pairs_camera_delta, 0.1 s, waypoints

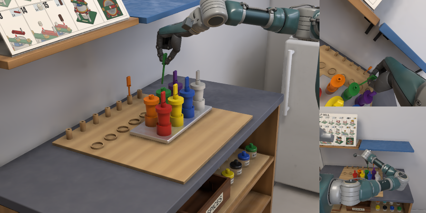R 14 -145 1404, -21 83 52, -81 -45 38, 0, tips 15 35 124, 16 54 125, 7 45 63, -10 42 56, -22 42 51. Base. Camera 613, -2 -92 -38

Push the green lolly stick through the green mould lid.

position x=-5 y=+4 z=-3 rotation rx=-1.4 ry=+2.5 rz=-3.3 grip=+1 thumb thumb_x=+1 thumb_y=+7 thumb_z=-2 index index_x=+1 index_y=-6 index_z=-2 middle middle_x=+0 middle_y=-1 middle_z=+0 ring ring_x=+0 ring_y=+0 ring_z=+0 little little_x=+1 little_y=+0 little_z=+0 | base forward=+0 left=+0 turn_left=+0.0
